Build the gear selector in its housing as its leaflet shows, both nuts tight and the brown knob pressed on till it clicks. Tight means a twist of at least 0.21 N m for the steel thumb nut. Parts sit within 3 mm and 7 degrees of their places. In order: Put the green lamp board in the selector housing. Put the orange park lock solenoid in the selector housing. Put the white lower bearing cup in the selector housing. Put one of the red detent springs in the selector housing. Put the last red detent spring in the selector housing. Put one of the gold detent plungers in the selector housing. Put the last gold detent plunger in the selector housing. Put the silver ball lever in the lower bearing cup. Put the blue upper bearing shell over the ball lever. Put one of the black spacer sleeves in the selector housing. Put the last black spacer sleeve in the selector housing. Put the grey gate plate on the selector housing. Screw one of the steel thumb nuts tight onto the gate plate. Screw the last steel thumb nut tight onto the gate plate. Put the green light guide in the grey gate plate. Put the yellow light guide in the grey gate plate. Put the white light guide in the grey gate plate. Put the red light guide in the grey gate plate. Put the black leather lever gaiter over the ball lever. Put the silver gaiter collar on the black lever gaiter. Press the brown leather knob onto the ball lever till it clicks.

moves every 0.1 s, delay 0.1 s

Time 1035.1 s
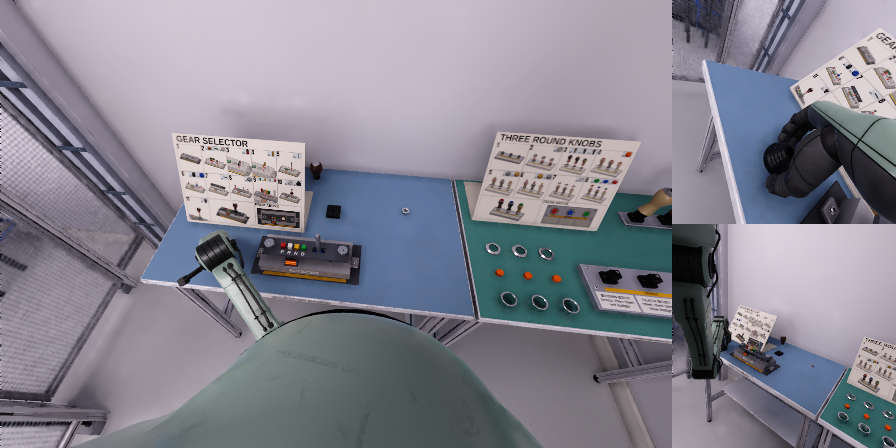C554 R410694352500600501445499584056t519517649i531592650m508592650r486548580e483662266

Rt500504500i500495500m500495500
Rt500505500i500495500m500495500
R500501500t500501500i500499500m500499500
Rt501505499i500499499m500499499r500500498
R501502500t501509499i500497499m500497499r500500496
R501503500
R500503500r500500496
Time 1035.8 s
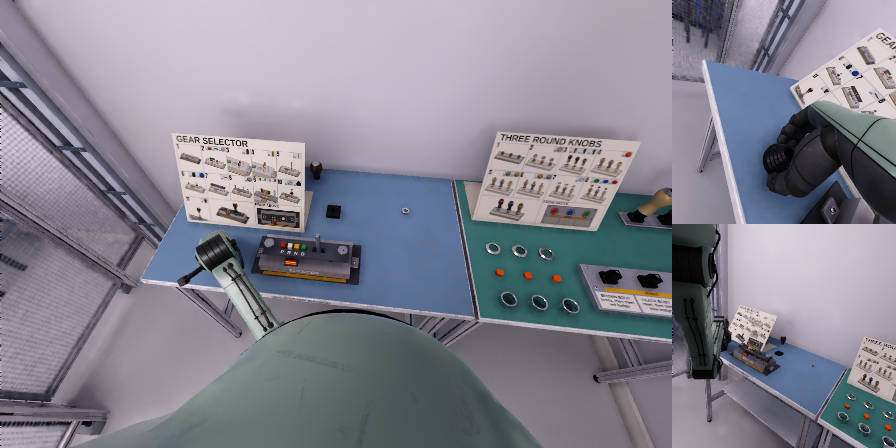C554 R410694352499600501445499584050t519519649i531588650m508587650r486548578e483662266

Rt500509499i499496500m500496499r500500497
Rr500500497
R500502500r500501497
hold
Rr500501497
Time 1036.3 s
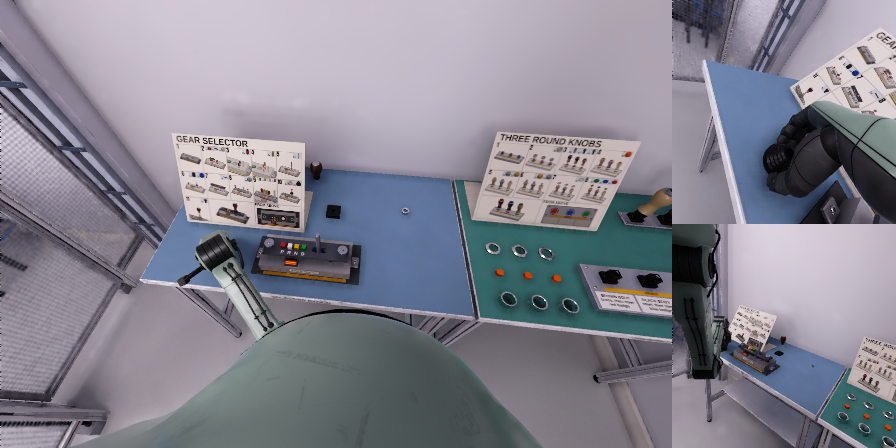C554 R410694352500600501445499584049t519519648i531587650m508586650r486549573e483662266

hold
Rr500501497
hold
hold
R500500500r500501498
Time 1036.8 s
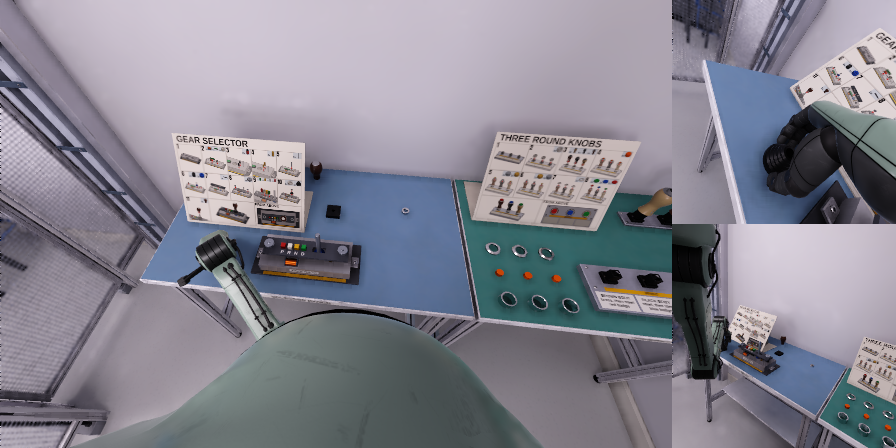C554 R410694352499600501445499584049t519519648i531587650m508586650r486550569e483662266

R500499500
R500492500
R501482500
R503468501
R507458502
R515452504500501500500
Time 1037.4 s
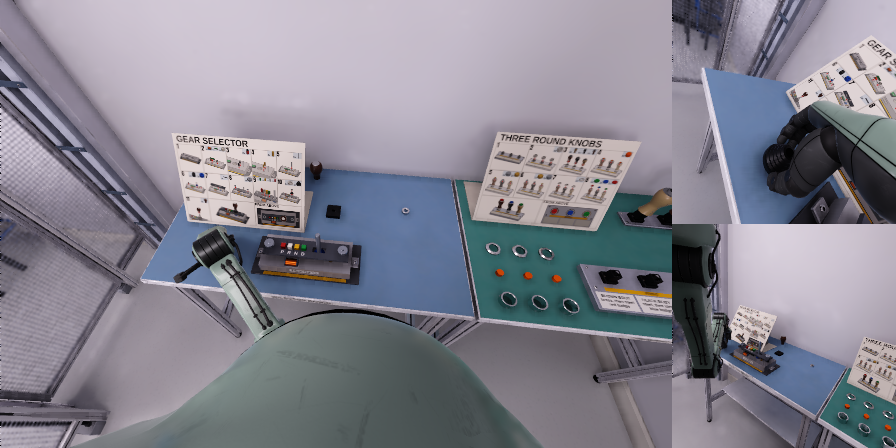C554 R410686352499600502445498584048t519520648i531587650m508586650r486551567e482661267

R525452506500503500500
R535457507500504500500
R544464508499505499500
R549471509499506499500
R552477508499507499500
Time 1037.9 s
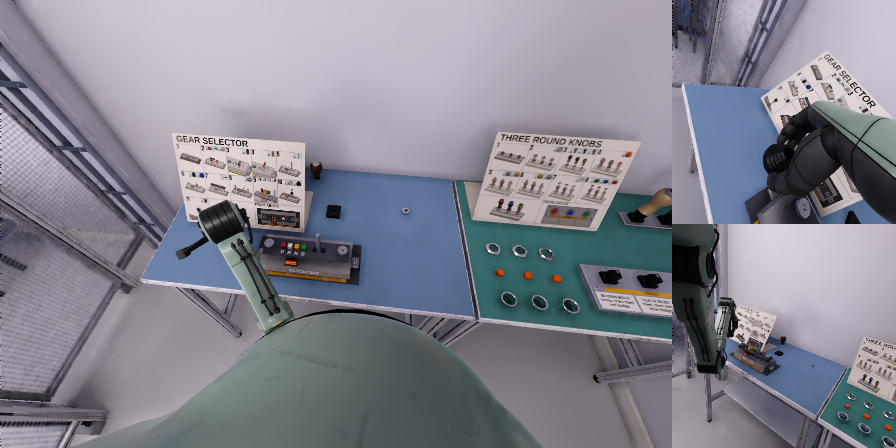C554 R426662356499600502450497587048t519520648i531587650m508586650r486551567e482660274

R555483507499509499500
R556487507500509499500
R557490506500509499500
R557491505499511499500
R557493503499512499500
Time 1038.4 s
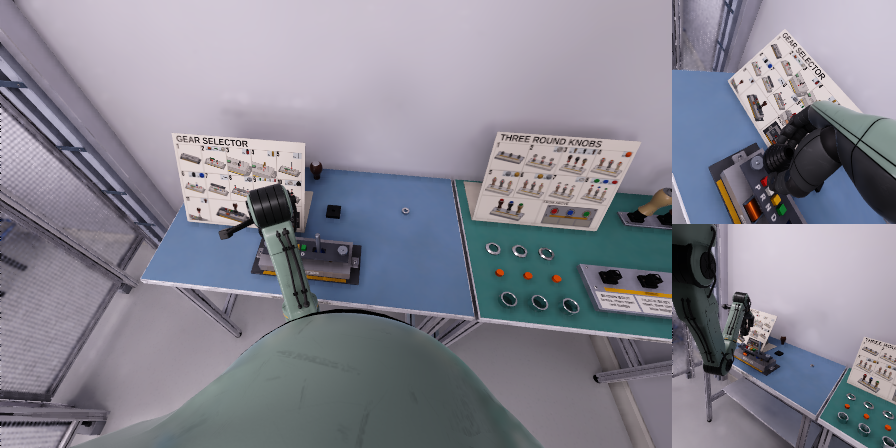C554 R455653359499600502464497593048t519520648i531587650m508586650r486551567e490660277

R556495500500513499500
R551497496500514499500
R543500493499514499500
R525505492499511499500
R509509492500507499500
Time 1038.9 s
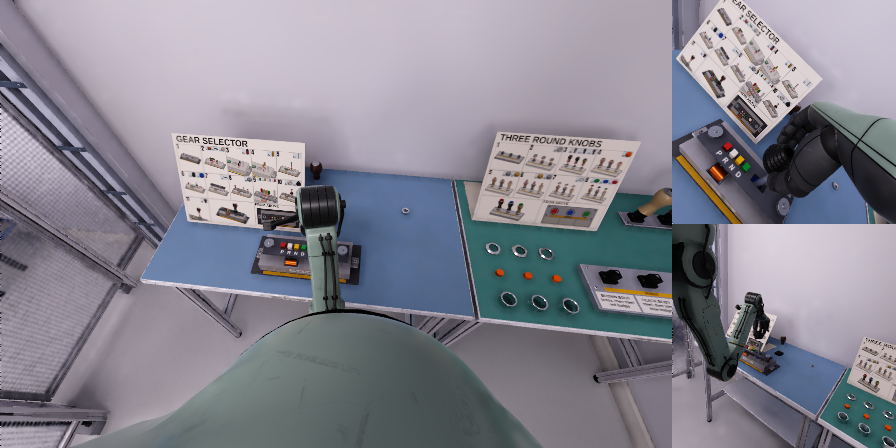C554 R483651359499600502488498599048t519520648i531587650m508586650r486551567e497661275

R502508495
R500504498
hold
R501501501
hold
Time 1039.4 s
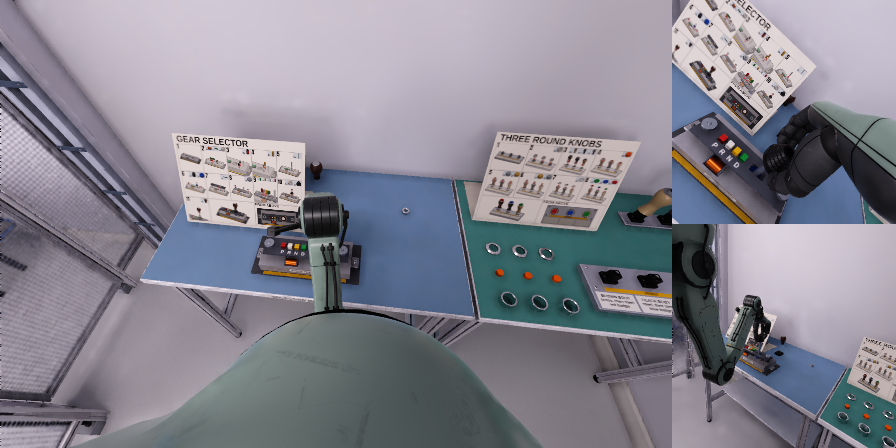C554 R486654356500600502494498600048t519520648i531587650m508586650r486551567e498662270

hold
hold
R500500500501500501500
R500500501501500502500
R500502501
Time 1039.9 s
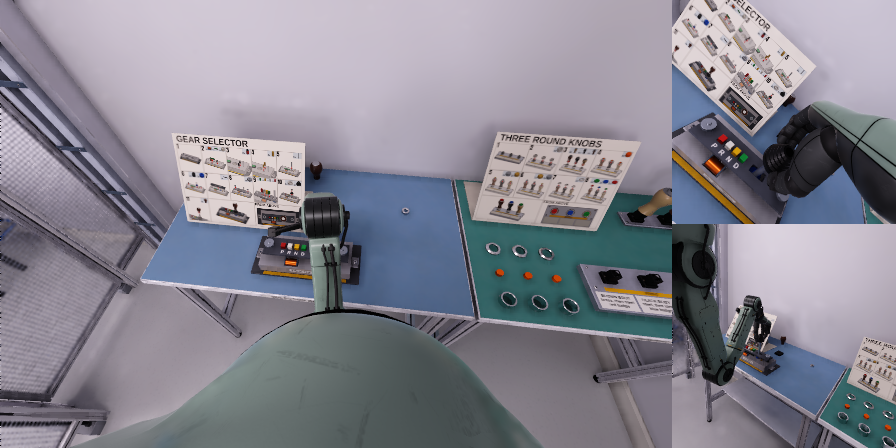C554 R486654357499600503494497600048t519520648i531587650m508586650r486551567e498662269

R500504501
R500505500
R500504500
R500505500
R500507499
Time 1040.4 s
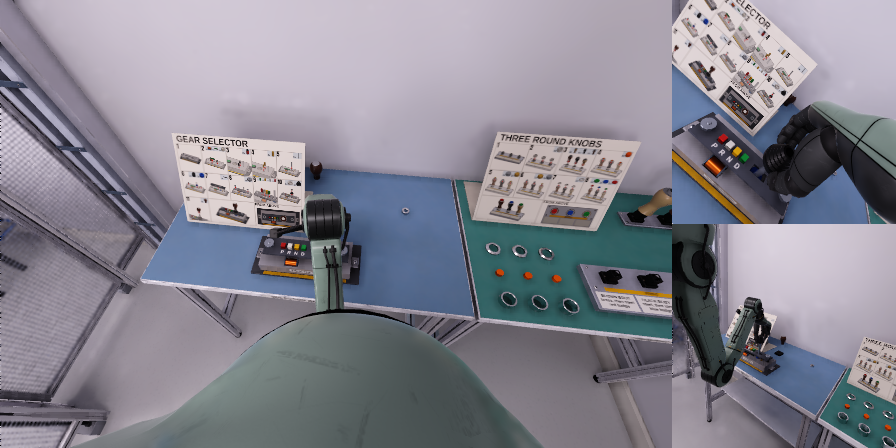C554 R486656357498600503494497600048t519520648i531587650m508586650r486551567e498663268

R500509499
R500511500
R500515500
R500520500
R500522500
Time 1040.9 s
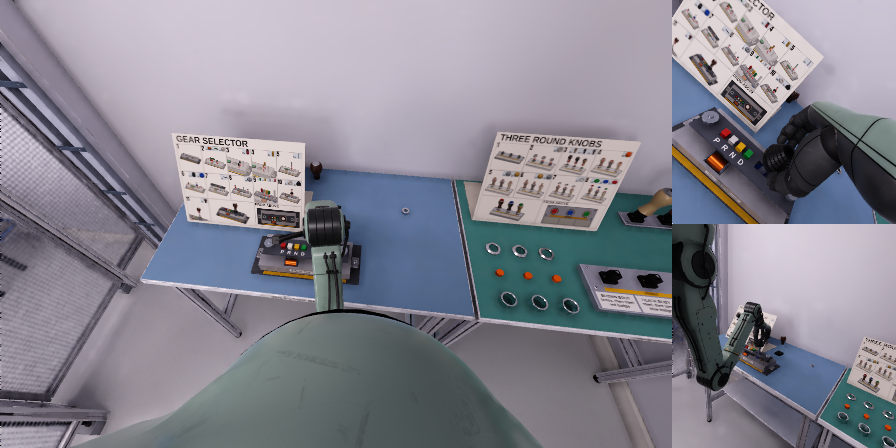C554 R486663357498600502494498600048t519520648i531587650m508586650r486551567e499664263

R500522500
R500522500
R500521500
R500514500
R501508499
